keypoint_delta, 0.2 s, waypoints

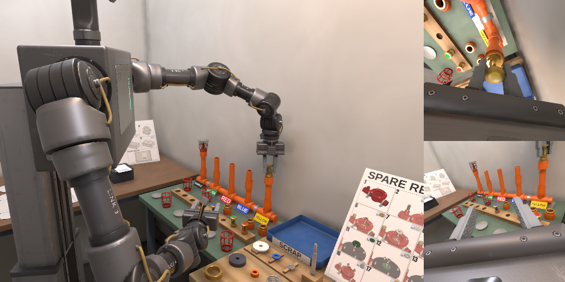R -14 483 953, 19 0 98, 98 0 -19, 66. L 247 441 1200, 2 100 -4, 100 -2 -4, 28. Base. Camera 668, 0 25 97, 100 -1 0

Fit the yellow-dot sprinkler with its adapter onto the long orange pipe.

R500500500500500500500500500 L500501500515500499485501501 B500500500
